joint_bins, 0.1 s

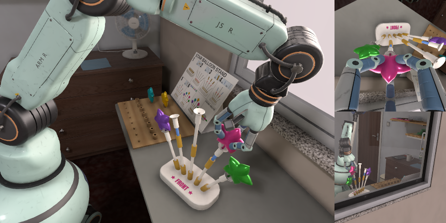R joints 63 30 77 20 83 -119, 279 -425 303, 9 30 -95, 62 73 28, 31, tips 0 -21 146, 18 11 146, -24 14 146. Torso joints 258. Base. Camera -148 -546 652, 66 51 -56, 62 -78 3

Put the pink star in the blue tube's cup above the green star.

128 128 128 128 128 128 29 128 128 128 128 128 128 128 128 128 128 128 128 128
